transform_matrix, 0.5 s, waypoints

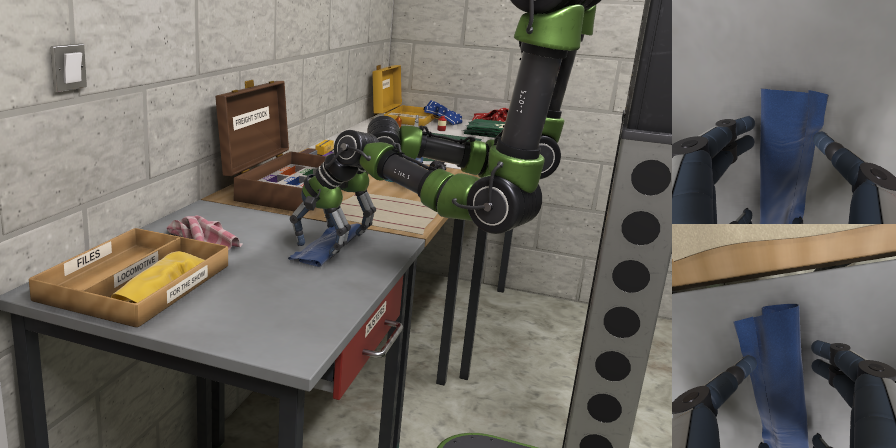R 502 -64 834, 3 0 -100, -100 3 -3, 60, tips 0 -39 145, 12 38 146, -12 38 147. L 510 85 834, 3 0 -100, 100 -3 3, 64, tips 0 41 145, 12 -40 146, -12 -40 146. Base. Camera -34 1423 1381, 33 -88 -33, -93 -37 5
right matrix: -0.034 -0.999 0.029 0.502 -0.999 0.034 -0.001 -0.064 0.000 -0.029 -1.000 0.834; gripper: 0.060; thumb: 0.000 -0.039 0.145; index: 0.012 0.038 0.146; middle: -0.012 0.038 0.147
left matrix: 0.030 0.999 0.033 0.510 1.000 -0.030 -0.001 0.085 0.000 0.033 -0.999 0.834; gripper: 0.064; thumb: 0.000 0.041 0.145; index: 0.012 -0.040 0.146; middle: -0.012 -0.040 0.146
base: 0.000 0.000 0.000

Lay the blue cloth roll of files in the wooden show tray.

right matrix: -0.017 -0.999 0.028 0.502 -1.000 0.017 0.000 -0.065 0.000 -0.028 -1.000 0.818
left matrix: 0.012 0.999 0.031 0.509 1.000 -0.012 -0.001 0.084 -0.001 0.031 -1.000 0.819; middle: -0.012 -0.039 0.146
